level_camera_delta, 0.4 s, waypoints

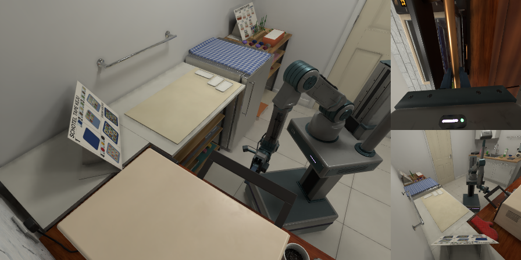R 248 781 527, -58 12 -81, 7 99 10, 16. Base. Camera 872, 2 69 73, 100 -3 0

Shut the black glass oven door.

R473412465499500501496 B500500500
